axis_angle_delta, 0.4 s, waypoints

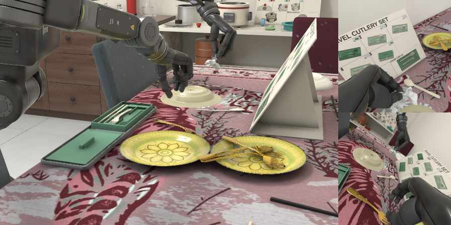R 455 -169 878, 13 16 -98, 60 77 21, 24, tips 15 28 125, 24 66 126, 6 66 125, -10 41 66, -22 39 60. L 594 133 907, -16 -31 -94, -88 47 -1, 0, tips 18 -40 125, 25 -51 126, 5 -43 123, -10 -43 56, -22 -42 52. Base. Camera 479 -1302 1197, -3 95 -32, 100 3 -1

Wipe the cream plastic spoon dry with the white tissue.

right position: 0.0 0.1 0.0; gripper: 2.3; thumb: 0.0 0.0 0.0; middle: 0.1 0.0 0.0; ring: 0.0 0.0 0.0; little: 0.0 0.0 0.0
left position: 0.6 5.0 3.1; rotation: -0.38 0.19 0.90 11.8; thumb: -0.2 -1.1 -0.4; index: -0.4 0.8 -0.3; middle: 0.0 0.1 0.0; ring: 0.0 0.0 0.0; little: 0.0 0.0 0.0
base: 0.0 0.0 0.0
